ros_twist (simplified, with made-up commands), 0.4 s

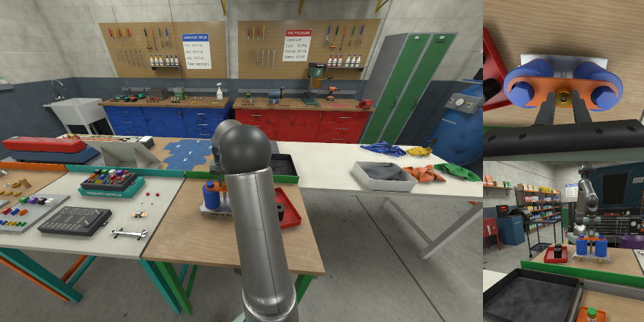R 543 -147 185, 0 0 -100, 49 87 0, 25. Base. Camera 7 102 694, 70 -46 -55, -54 -84 0

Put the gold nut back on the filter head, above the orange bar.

twist: {linear: {x: -0.001, y: -0.001, z: 0.000}, angular: {x: 0.00, y: 0.00, z: -2.25}}
gripper: {position: 0.001}
cmd_vel: {linear: {x: 0.000, y: 0.000}, angular: {z: 0.000}}
